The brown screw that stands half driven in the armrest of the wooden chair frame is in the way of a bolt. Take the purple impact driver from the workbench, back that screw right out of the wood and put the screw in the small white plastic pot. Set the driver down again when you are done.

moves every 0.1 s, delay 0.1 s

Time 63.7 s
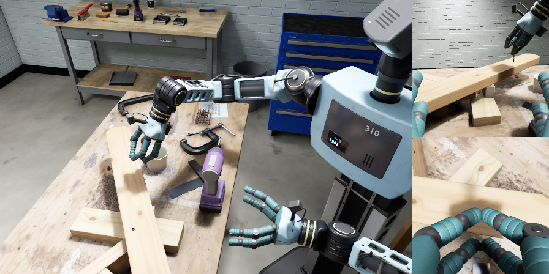C538 R449650431453584473451501587000t519494631i519508631m481508631r481492631e519632502 L521646369406500533533500594112t519566631i519434631m481434631r481566631e628627301

R502512565502508496500
R502514564502507497500
R503518562503507497500
R504520559503507497500e529423529
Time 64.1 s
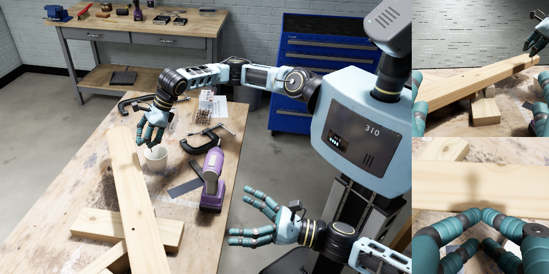C538 R449655452455587478459501591000t519494631i519508631m481508631r481492631e529619517 L520646369406500533533500594112t519566631i519434631m481434631r481566631e628627301

R504522556502507497500e525429517
R503522551502507498500e520447508
R502515537
R501508521501503499500
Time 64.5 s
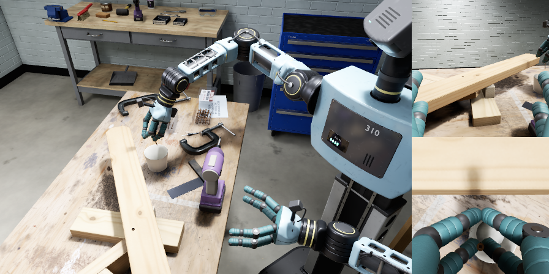C538 R450663469456588483466500594000t519494631i519508631m481508631r481492631e536599522 L521646369406500533533500594112t519566631i519434631m481434631r481566631e628627301

R501502508
hold
hold
hold
hold
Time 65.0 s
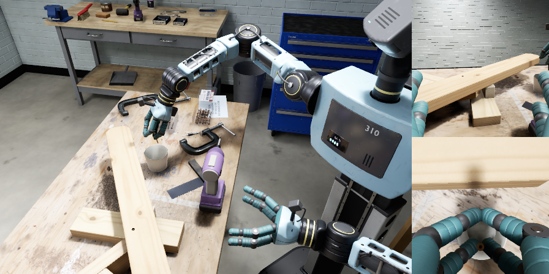C538 R450664471456588484467500594000t519494631i519508631m481508631r481492631e537598522 L520646369406500533533500594112t519566631i519434631m481434631r481566631e628627301

hold
R502499498
hold
Rt500501499
Ri500497498
hold
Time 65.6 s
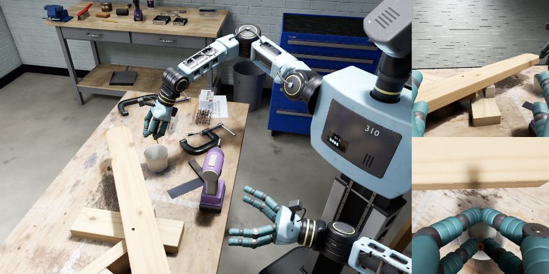C538 R450664471456588484467500594000t519494630i519507630m481508631r481492631e536598522 L520646369406500533533500594112t519566631i519434631m481434631r481566631e628627301

R502499500t500502499
Ri500497499
R502506501
R502520502
R501533503
R501540503i500496499
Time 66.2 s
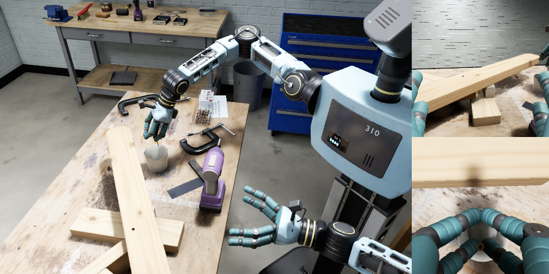C538 R450669471456589484466500594000t519494630i519507630m481508631r481492631e536600522 L521646369406500533533500594112t519566631i519434631m481434631r481566631e628627301

R501541502
R502541501
R502537501t500503499
R502531500500501501500
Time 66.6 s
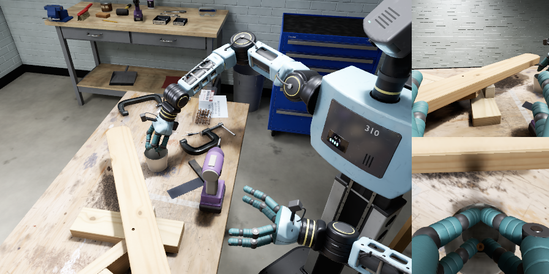C538 R450683472456589484467500594000t519494630i519507631m481508631r481492631e533607521 L520646369406500533533500594112t519566631i519434631m481434631r481566631e628627301

R502522500
Rt500502499i500497498
hold
hold
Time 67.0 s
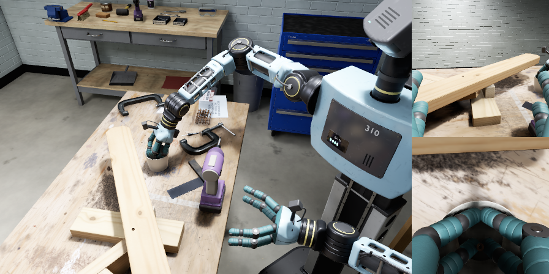C538 R450688472456588485467500594000t519494630i519507630m481508631r481492631e533610521 L521646369406500533533500594112t519566631i519434631m481434631r481566631e628627301

Ri500497499
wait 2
Rt500499500i500500499m500498499r500502499
Rt500493501i500505501m500504500r500496500
Rt500490501i500509501m500507500r500493500
Rm500508500r500492500
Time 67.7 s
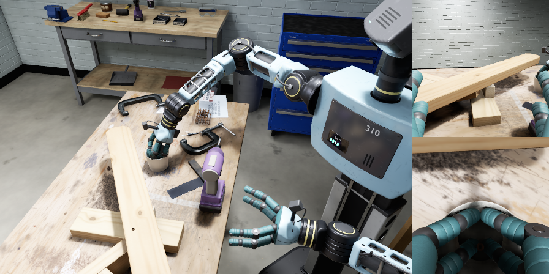C538 R450688472456588485467500595003t518490630i519510630m481509630r481490631e533610521 L521646369406500533533500594112t519566631i519434631m481434631r481566631e628627301

Rt500492501i500508501m500509501r500492501
Rt500492501i500508501m500510501r500491501
Ri500508501m500510501r500491501
R500501500t501494502i500508502m500510502
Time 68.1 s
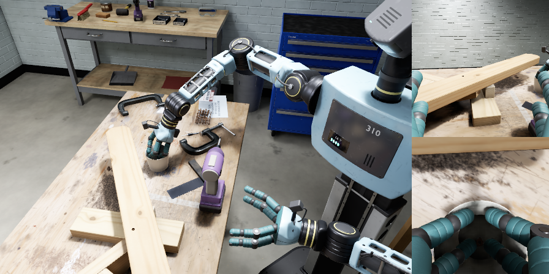C538 R450687472456588485467500594012t518485630i519514630m481512629r481487630e533610521 L521646369406500533533500594112t519566631i519434631m481434631r481566631e628627301

R500492501t501494502i500508503m500510503r500491502
R500479501t501499501i500501501m500501501r500499501
R502462502t501504498i500493498m500493498r500507498
R507447502t500510496i500486495m500485495r500515495
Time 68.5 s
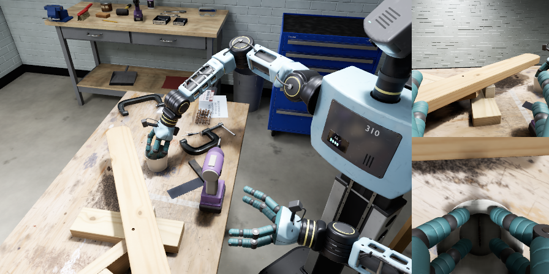C538 R450682472456588485467500595015t519484631i519515631m481515631r481485630e534606521 L520646369406500533533500594112t519566631i519434631m481434631r481566631e628627301

R514441503t500500501i500501501m500501501r500499501
R519440505t500497502i500505502m500506502
R524442507
R525446508
